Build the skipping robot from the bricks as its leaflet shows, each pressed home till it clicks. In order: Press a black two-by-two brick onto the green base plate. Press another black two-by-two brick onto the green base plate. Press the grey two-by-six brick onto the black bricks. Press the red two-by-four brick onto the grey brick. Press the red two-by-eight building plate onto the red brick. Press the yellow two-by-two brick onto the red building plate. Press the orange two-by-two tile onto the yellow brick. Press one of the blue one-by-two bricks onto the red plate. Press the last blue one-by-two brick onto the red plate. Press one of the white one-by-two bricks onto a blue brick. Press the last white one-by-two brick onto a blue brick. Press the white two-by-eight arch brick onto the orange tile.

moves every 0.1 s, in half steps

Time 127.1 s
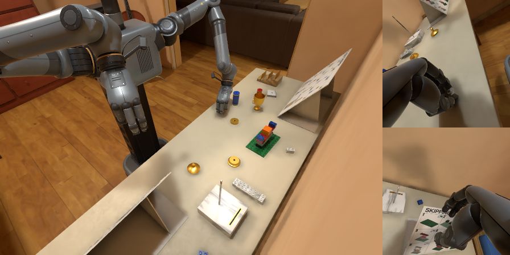C545 R459588344500600500534500406044t517517623i526577624m506577625r487540566e361549363 L532683464499600496529504596010t517467623i525440624m506441624r487460565e521569542

Lm500518491r500500497
Lr500500497
Li499518493r500500497
Lr500500497
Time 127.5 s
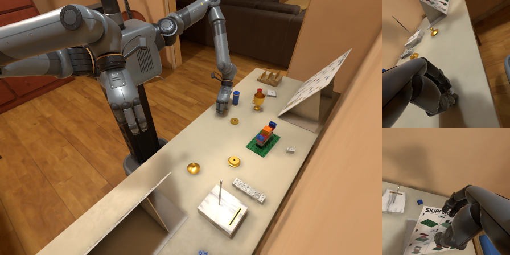C545 R459588344500600500534500406044t517517623i526577624m506577625r487540566e361549363 L532683464499600496529504596009t517466623i525440624m506441624r487460560e521569542

L500492500
L500476500r500499498
L505460491500502500500
L511444475500506500500
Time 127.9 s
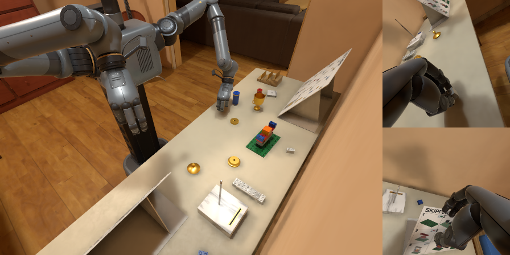C545 R459588344500600500534500406044t517517623i526577624m506577625r487540566e361549363 L533676463499600496530504595009t517466623i525440624m506441624r487459558e519567544

L523440453500512500500r500499499
L536446431500516500500
L544454414500518500500
L545460408500518500500e547516438
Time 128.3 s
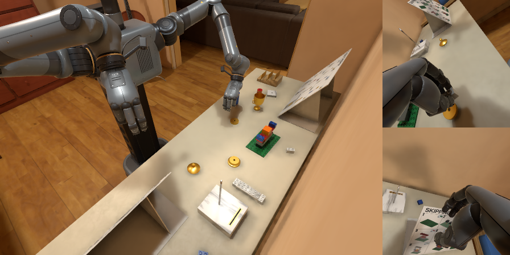C545 R459588344500600500534500406044t517517623i526577624m506577625r487540566e361549363 L541665447499600496541504591009t517466623i525440624m506441624r487458557e524568539

L545464408500520500500e548514426
L547466408500520498500
L547468406500518500500
L547468406500518500500
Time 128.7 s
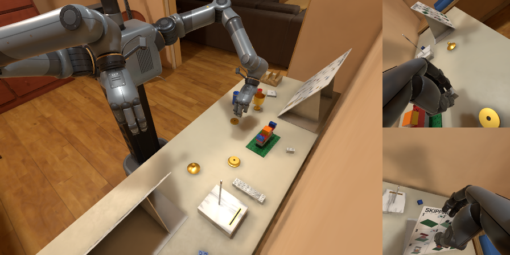C545 R459588344500600500534500406044t517517623i526577624m506577625r487540566e361549363 L551658427498600497554504584009t517466623i525440624m506441624r487458557e534572522

L547468406500518498500
L547470408500518498500e522522399
L547474406500520498500e513520388
L549478404500520498500e503528375
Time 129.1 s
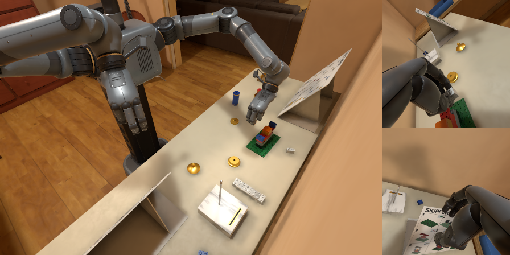C545 R459588344500600500534500406044t517517623i526577624m506577625r487540566e361549363 L562651406498600497566504575009t517466623i525440624m506441624r487458557e539577499

L542494416500516498500e494536382
L533512438498512498500e486536403
L520524465500508498500e486528433
L509528487e490520465
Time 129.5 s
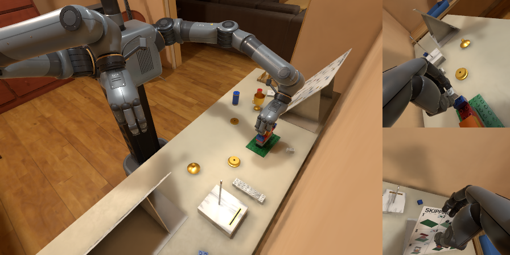C545 R459588344500600500534500406044t517517623i526577624m506577625r487540566e361550363 L567654395497600498572504569009t517466623i525440624m506441624r487458557e536585477

L502522500
hold
hold
hold
hold
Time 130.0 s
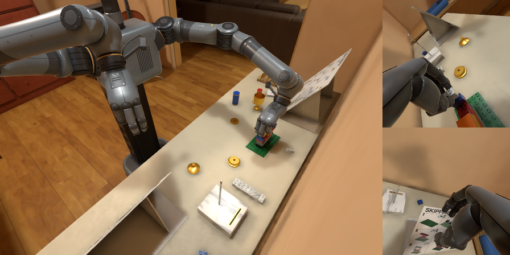C545 R459588344500600500534500406044t517517623i526577624m506577625r487540566e361548363 L568657395498600497572503569009t517466623i525440624m506441624r487458557e536586476

L502506500496498502500
L502510502497496504500
L502512502
L502510502498500500500
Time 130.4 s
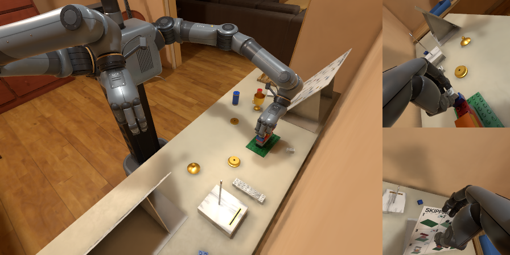C545 R459588344500600500534500406044t517517623i526577624m506577625r487540566e361548363 L568658395496600496571506570009t517466623i525440624m506441624r487458557e536588476

L500510500
L500508500500500500500
hold
hold
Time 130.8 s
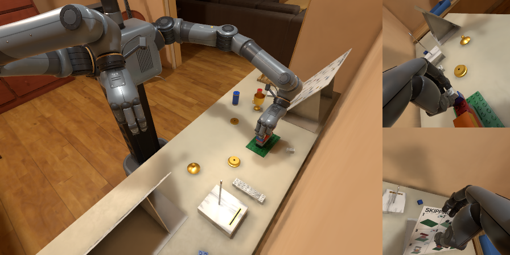C545 R459588344500600500534500406044t517517623i526577624m506577625r487540566e361548363 L568659395496600495571506570009t517466623i525440624m506441624r487458557e536589476

hold
L498502500
L496502500500498500500
hold
L498504502
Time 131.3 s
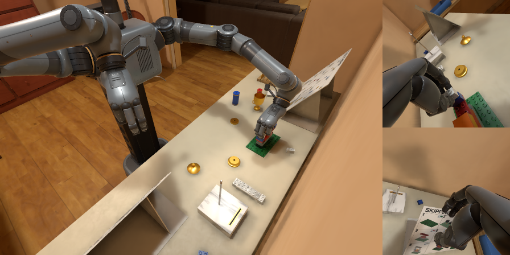C545 R459588344500600500534500406044t517517623i526577624m506577625r487540566e361548363 L568659395496600495570506571009t517466623i525440624m506441624r487458557e536588477

L498508500
L500514500
L500518500
L500522502
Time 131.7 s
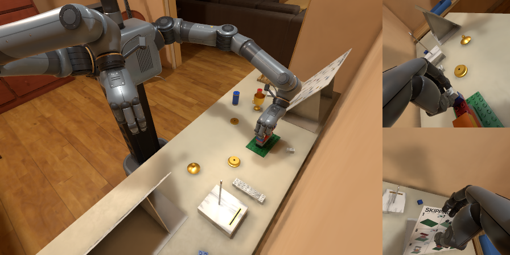C545 R458588344500600500534500406044t517517623i526577624m506577625r487540566e361548363 L568660395496600495570506571009t517466623i525440624m506441624r487458557e536589476

hold
hold
L500512502
L498502502
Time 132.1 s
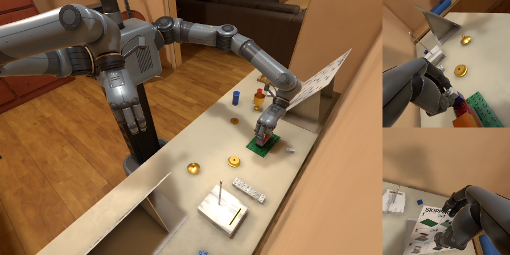C545 R458588344500600500534500406044t517517623i526577624m506577625r487540566e361548363 L568660395496600495570506571009t517466623i525440624m506441625r487458557e536589477

L498502502
hold
hold
hold
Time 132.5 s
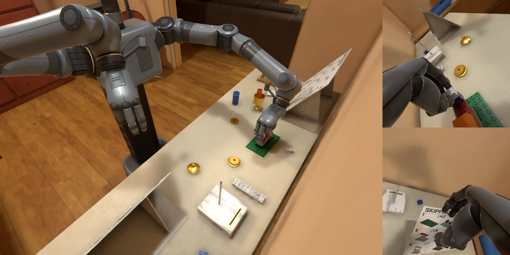C545 R459588344500600500534500406044t517517623i526577624m506577625r487540566e361548363 L568659395496600495570506571009t517466623i525440624m506441625r487458557e536589477

hold
L502502500500502500500
L502502502500504500500
L502502502500504500500t506467484i498519491r500499499
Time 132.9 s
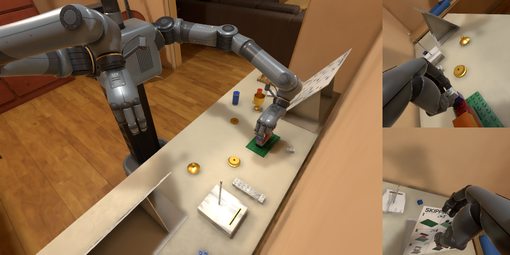C545 R459588344500600500534500406044t517517623i526577624m506577625r487540566e361548363 L568660395496600495572506569009t517466623i525440624m506441625r487458557e536589477

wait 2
L500502500
hold
L500504500
L500508500
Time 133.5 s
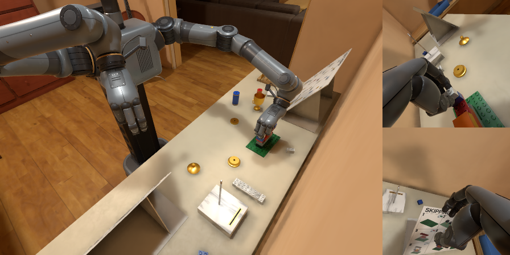C545 R459588344500600500534500406044t517517623i526577624m506577625r487540566e361548363 L568660395496600495572506569009t517466623i525440624m506441625r486457556e536589476

L500512500
L500516500
L500518500
hold
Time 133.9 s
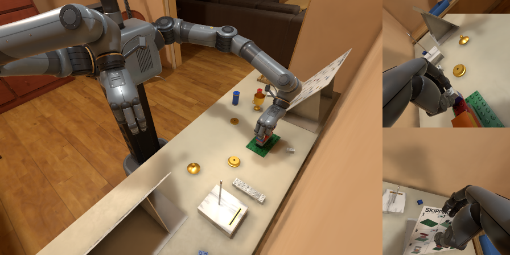C545 R458588344500600500534500406044t517517623i526577624m506577625r487540566e361548363 L568661395496600495572506569009t517466623i525440624m506441624r486457556e536590476

hold
hold
L498508498t502482494i499509497m500510496
L498500498500500500500t500499500i500500501m500501500
R502500498 L498500498t500501500i500499500m500499500
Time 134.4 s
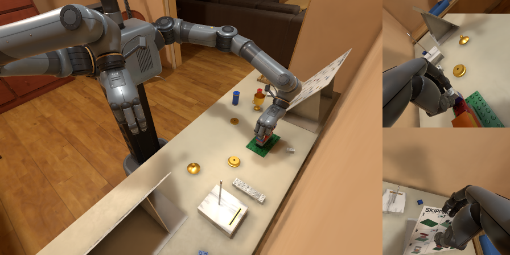C545 R458588344500600500534500406044t517517623i526577624m506577625r487540566e361548363 L568661395496600495572506569010t517467623i525440624m506441624r486457556e536590476

L498498498t500501500i500498500m500498500
L500486500t500501499i500498499m500498499e500486504
L498472500t500501500i500497500m500497500e503476510
L495454505t500506500i501493500m500492500r500501504
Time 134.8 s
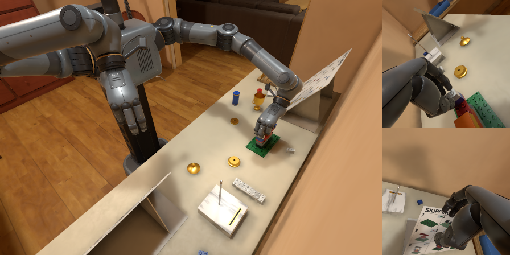C545 R459588344500600500534500406044t517517623i526577624m506577625r487540566e361549363 L568659395497600495572506569015t517470623i525438624m506439624r486457556e536587477

R500500502 L487444510502500500500r500502506
L466446518i500497500r500502507
L445462529504500500500i500499500r500501505
L445476531r500501504e505466560
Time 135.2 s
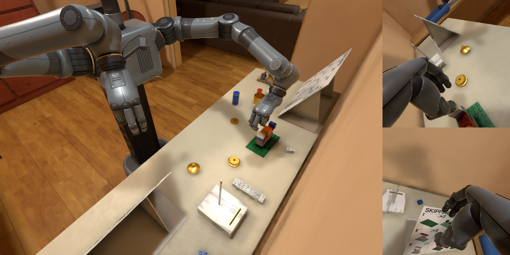C545 R459588344500600500534500406044t517517623i526577624m506577625r487540566e361549363 L560647399497600496572504569027t517475623i525431624m506431624r487459564e538579488

L455488526502500500500e501470542
L473494513e501486522
Lr500500501
hold
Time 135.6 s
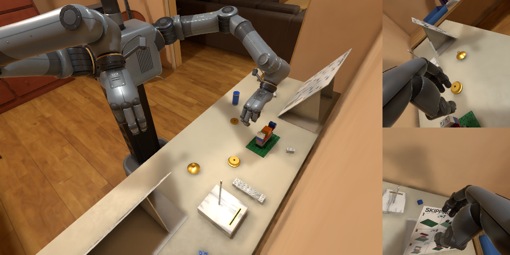C545 R459588344500600500534500406044t517517623i526577624m506577625r487540566e361549363 L554645402498600497572504569028t517475623i526431624m506431625r487460566e539576494

hold
R498500500 L498500498 B501500500
B509500491
B523499474
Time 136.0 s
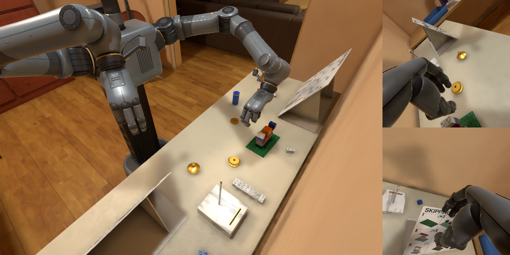C545 R458588344500600500534500406044t517517623i526577624m506577625r487540566e361549363 L554645401498600497572504569028t517475623i526431624m506431625r487460567e540576492

B537499459
R503508483 B543498454
L502506489 B541499458
B531499467
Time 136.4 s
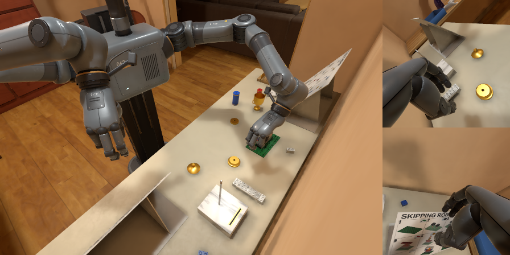C545 R451589323500600500520500402044t517517623i526577624m506577625r487540566e357549358 L554646367497600498581504558028t517475623i526431624m506431625r487460567e552576461

B516500485
R497492518 L498492515
hold
hold
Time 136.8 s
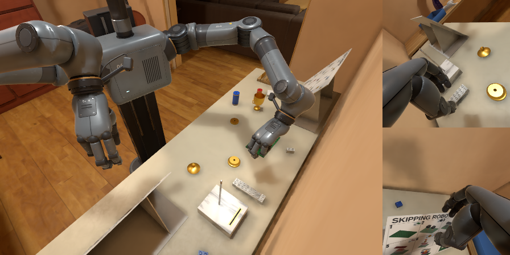C545 R450588321500600500518500402044t517517623i526577624m506577625r487540566e357549356 L554645362497600497582504556028t517475623i526431624m506431625r487460567e554576455

hold
hold
hold
hold
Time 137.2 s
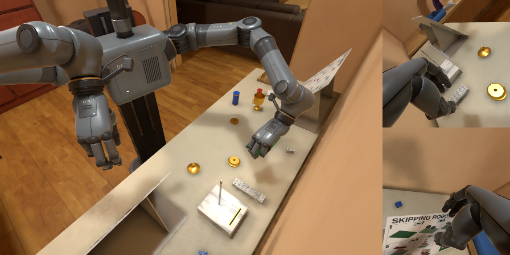C545 R450588320500600500518500402044t517517623i526577624m506577625r487540566e357549356 L554646361497600498583504556028t517475623i526431624m506431625r487460567e554576455

hold
R499498502
Lt500502500i500498500m500499500
L512506505
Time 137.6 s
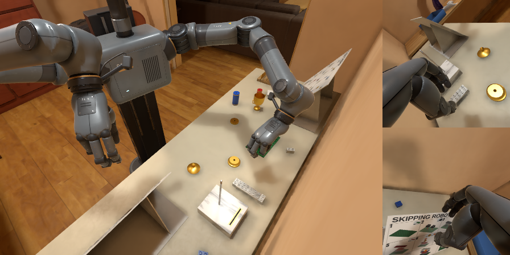C545 R449588320500600500518500402044t517517623i526577624m506577625r487540566e357549356 L553645361497600497583504556028t517476623i526431624m506431625r487460567e554576455

R500500500 L527510515m500499500
L548516527500490500500
L562522534500478500500
L570528538500470500500
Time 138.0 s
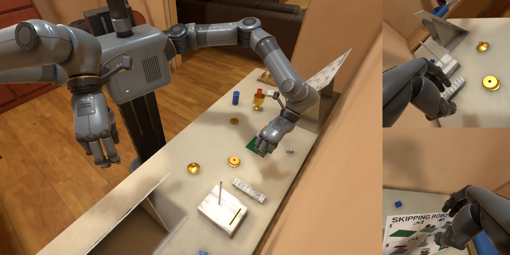C545 R449588320500600500518500402044t517517623i526577624m506577625r487540566e357549356 L561648365497600497580504560031t516477623i526429624m506430625r487460567e555578459

L572528539500466500500e505500536
R500500500 L572528539500464500500e503498532
L572526539500464500500e502500529
L572528539500464500500
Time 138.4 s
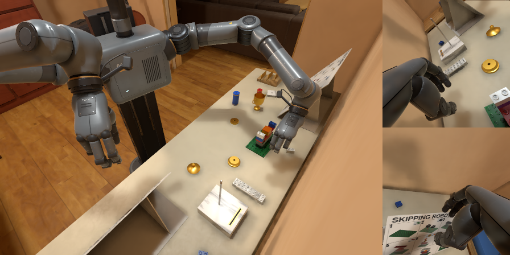C545 R449588320500600500518500402044t517517623i526577624m506577625r487540566e357549356 L577654374498600497562504579031t516477623i526429624m506430625r487460567e556578466

L572528537500464500500
L572530539500464500500
L572534539499464498500
L565536535499466498500
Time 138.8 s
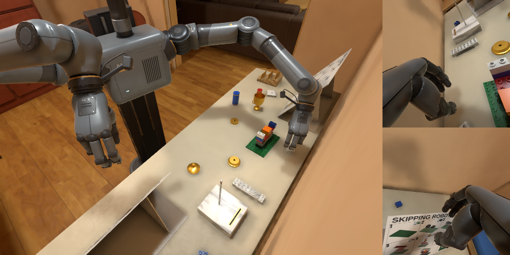C545 R450588320500600500518500402044t517517623i526577624m506577625r487540566e357549356 L592661383498600496538504593031t516477623i526429624m506430625r487460567e556581470

L557536529500468500500
L537534520500478500500e501512498
L517534509501490498500e502510491
L505522503
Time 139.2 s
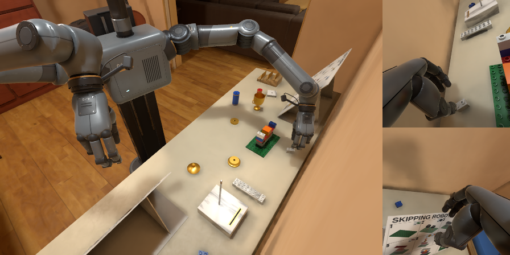C545 R450588320500600500518500402044t517517623i526577624m506577625r487540566e357549356 L603668388499600496519504598031t516477623i526429624m506430625r487460567e556584470

L500508500500500500500
hold
hold
L501518504
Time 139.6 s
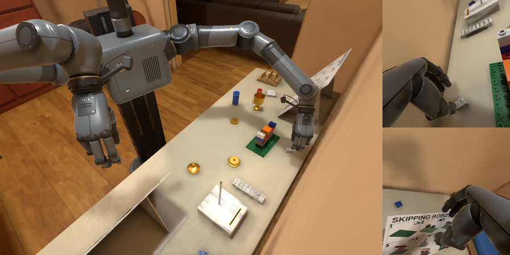C545 R449588320500600500518500402044t517517623i526577624m506577625r487540566e357549356 L603670388499600496518504598031t516477623i526429624m506430625r487460567e556585470

L502536508
L502546506500502500500
L501546502
L500536500
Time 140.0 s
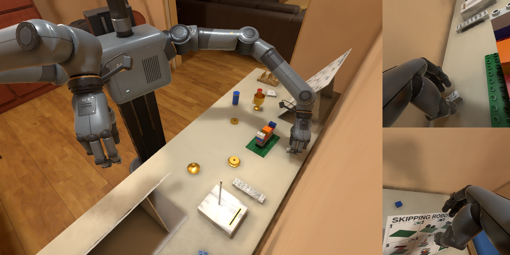C545 R450588320500600500518500402044t517517623i526577624m506577625r487540566e357549356 L604679389499600496519504598031t516477623i526429624m506430625r487460567e556591467

L498524499
L498512501
hold
hold
